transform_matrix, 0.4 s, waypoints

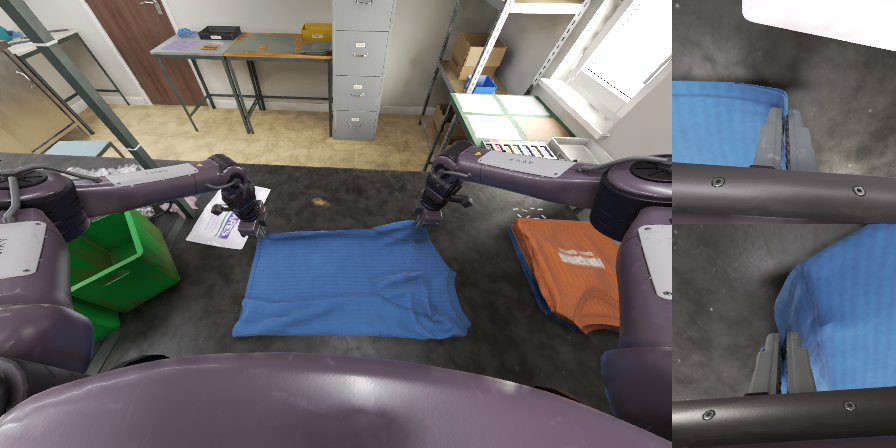R 589 -242 76, 7 0 -100, -100 1 -7, 5. L 530 288 50, 7 0 -100, 100 0 7, 3. Base. Head 4 54. Camera 131 6 687, 58 4 -81, 7 -100 0
right matrix: -0.010 -0.997 0.074 0.589 -1.000 0.010 0.001 -0.242 -0.002 -0.074 -0.997 0.076; gripper: 0.005
left matrix: 0.004 0.997 0.071 0.530 1.000 -0.004 0.004 0.288 0.005 0.071 -0.997 0.050; gripper: 0.003
base: 0.000 0.000 0.000
head: 0.070 0.941

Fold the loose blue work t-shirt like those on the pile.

right matrix: -0.010 -0.992 0.125 0.555 -1.000 0.011 0.004 -0.245 -0.005 -0.125 -0.992 0.098; gripper: 0.006
left matrix: 0.004 0.992 0.125 0.509 1.000 -0.004 0.002 0.288 0.002 0.125 -0.992 0.065; gripper: 0.006
